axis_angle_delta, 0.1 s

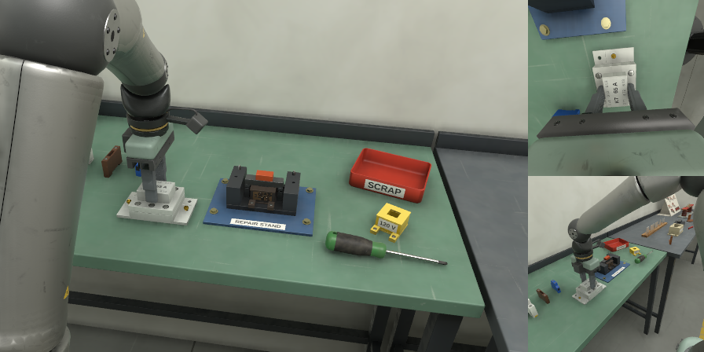R 516 12 50, 0 0 -100, -100 0 0, 40. Camera -161 -262 535, 84 9 -54, 14 -99 4

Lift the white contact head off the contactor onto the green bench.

position: 0.0 0.0 -0.2; rotation: 0.17 -0.96 0.22 0.1; gripper: 6.0
